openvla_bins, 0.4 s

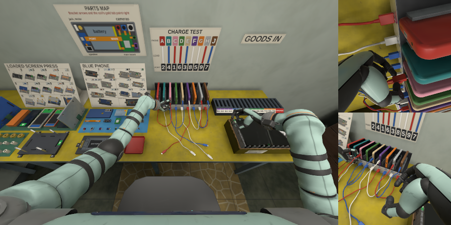R 285 42 508, -57 50 65, 3 -78 62, 14, tips 14 21 91, 14 58 92, 5 37 62. L 14 -62 752, 82 -43 37, -8 -74 -67, 7, tips 11 -25 90, 15 -53 93, 6 -38 53. Base. Head 0 49. Camera 1442, 0 -62 -79

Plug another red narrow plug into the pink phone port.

128 128 128 128 128 128 44 128 128 128 128 128 128 128 128 128 130 136 121 151 115 138 33 130 126 128 128 130 127 128 129 132 128 128 128 128 128
